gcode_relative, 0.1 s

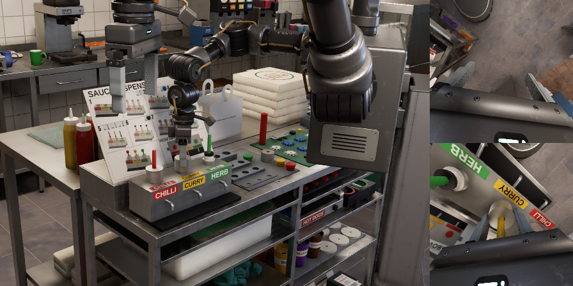R 540 -139 146, 0 0 -100, -36 93 0, 51. L 386 501 523, 0 0 -100, 0 100 0, 110. Base. Camera 23 1252 746, 27 -90 -34, -95 -30 3

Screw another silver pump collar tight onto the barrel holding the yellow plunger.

T1 G91 G1 X-0.2 Y0.4 Z0.0 A0.0 B0.0 C0.0 S62.1
